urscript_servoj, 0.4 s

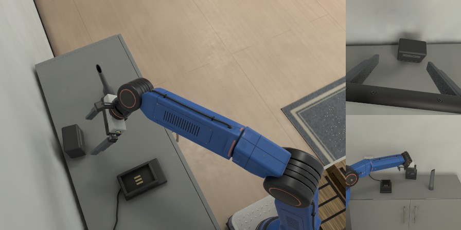R joints 57 17 79 36 57 -58, 837 -692 931, 67 -13 -73, -20 -98 0, 128. Camera 730 -205 1891, -17 -40 -90, -90 43 -2
servoj([0.9905, 0.2935, 1.3714, 0.6205, 0.9933, -1.0084])
rq_move(0)

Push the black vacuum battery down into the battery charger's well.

servoj([0.9807, 0.3388, 1.3077, 0.6121, 1.0089, -0.9934])
